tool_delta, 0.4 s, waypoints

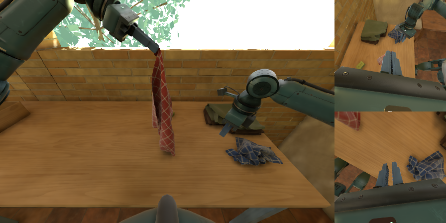R 220 318 303, -12 99 12, 70 0 71, 11. L -39 40 376, 78 62 7, -3 16 -99, 2. Base. Head 0 36. Camera 517, 0 59 81, 100 0 0

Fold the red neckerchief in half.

L500500500500500500498
